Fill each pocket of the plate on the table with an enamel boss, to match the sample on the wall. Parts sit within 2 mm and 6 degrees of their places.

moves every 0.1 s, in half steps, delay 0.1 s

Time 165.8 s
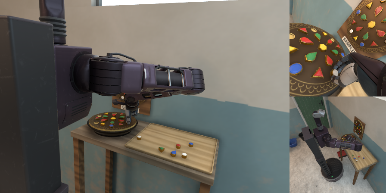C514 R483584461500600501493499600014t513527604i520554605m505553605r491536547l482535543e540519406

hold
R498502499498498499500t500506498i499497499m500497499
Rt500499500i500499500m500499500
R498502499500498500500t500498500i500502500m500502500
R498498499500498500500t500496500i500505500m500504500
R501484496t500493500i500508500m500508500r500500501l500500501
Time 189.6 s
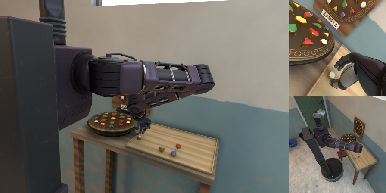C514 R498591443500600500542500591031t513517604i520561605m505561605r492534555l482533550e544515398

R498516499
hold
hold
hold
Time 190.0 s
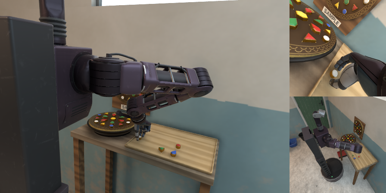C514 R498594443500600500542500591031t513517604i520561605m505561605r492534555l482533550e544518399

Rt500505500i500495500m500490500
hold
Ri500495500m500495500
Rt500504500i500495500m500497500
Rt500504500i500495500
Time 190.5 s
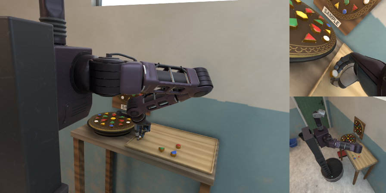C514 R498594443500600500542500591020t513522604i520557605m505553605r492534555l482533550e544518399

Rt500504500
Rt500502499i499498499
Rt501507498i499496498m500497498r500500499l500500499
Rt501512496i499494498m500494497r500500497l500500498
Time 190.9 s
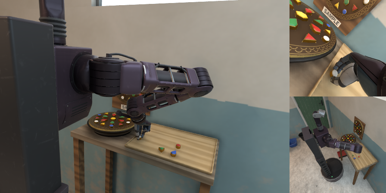C514 R498594443500600500542500591017t513523604i520554605m505552605r492534555l482533550e544518399

Rt501513496
R496490499i499493498l501500498
R496472499r500500498l501500498
R493454508500502500500r500500498e502468501
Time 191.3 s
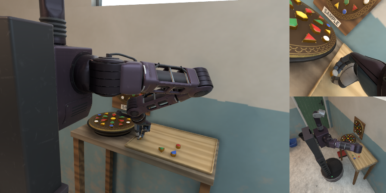C514 R498593442500600500542500591015t513525604i520553605m506551605r492534552l483533548e544516399

R484440519500506500500r500500498l500500498
R466438543500512500500e473454552
R448448568500520500500r500500498l500500498e441442595
R434460586500526500500e412436616
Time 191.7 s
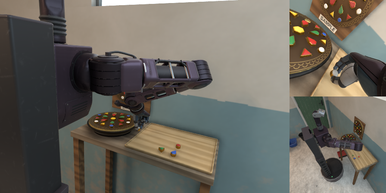C514 R494581448500600500547500588014t513525604i520553605m506551605r492534550l482533546e538507410

R428470596500528500500e394436613
R426478596500528500500r499501498l500501499e382440598
R428484592500528500500e373446584
R427490594501528498500e376470570
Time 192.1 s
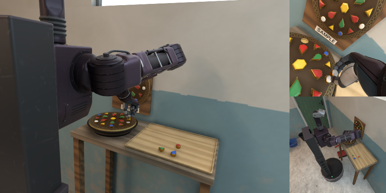C514 R479576468500600500564500577014t513525604i520553605m506551605r492534548l482533544e514494431

R426496596503528499500e394512557
R431504589502526501500r500501499l500501499
R439512579500524500500
R453518559500518500500
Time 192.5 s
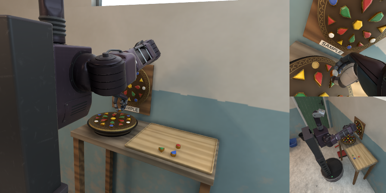C514 R465576488500600500578500563014t513525604i520553605m506551605r491535547l482534543e494499441

R469522535502512501500
R485522518
R496518505
R502512501e504520501
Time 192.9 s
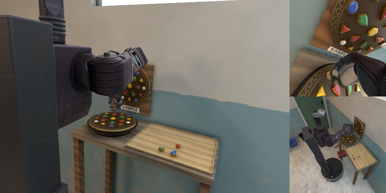C514 R459580495500600500582500557014t513525604i520553605m506551605r491536547l482535543e487505444

R501506498e504514501
hold
R498500499
hold
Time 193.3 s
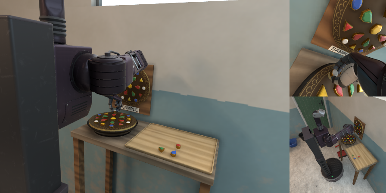C514 R460581495500600500582500557014t513525604i520553605m506551605r491536547l482535543e488507444

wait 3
R499498497
R500498496
hold
hold
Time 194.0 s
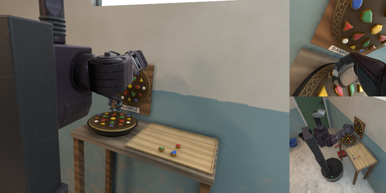C514 R460581495500600500582500557014t513525604i520553605m506551605r491536547l482535543e488507444

hold
R499502497
R500506496500498500500
R501508496
R499510497
R499510497
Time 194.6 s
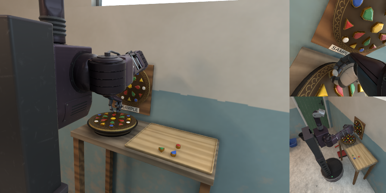C514 R460583495500600500582500558014t513525604i520553605m506551605r491536547l482535543e489507444

R496508499
R498504499
hold
hold
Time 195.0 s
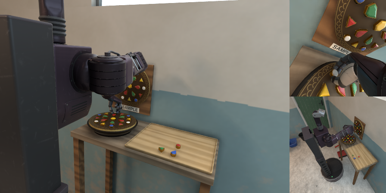C514 R460584495500600500582500558014t513525604i520553605m506551604r491536547l482535543e488509444

R499500497500498500500t500506498i499497499m500498499e507506498
Rt500501500i500500501m500499500e507506498
Rt500498500i500502500m500502500
R499496497t500496500i500504500m500504500
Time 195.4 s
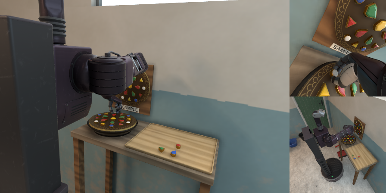C514 R460584494500600500581500558016t513524604i520553605m506551605r491536547l482535543e489510444

R499482497t500490500i500511500m500513500r500500501l500500501
R500464494501496498500t500484500i500517500m500518500r500497503l500499503e505470498
R504448478501484498500t500488500i500513500r500499505e521440489
R509438461500470500500t500493500r500499503l501499504e534412479
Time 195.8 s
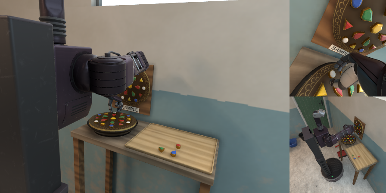C514 R460580494500600500580499560042t513512604i520567605m506566605r492534549l481534545e491503443

R515430444500458500500m500502500r500500502l500500503e548398465
R520430433498450499500r500500502e563408454
R519434428498446499500e572428447
R516438431497446501500r500500502l500500501e573438440
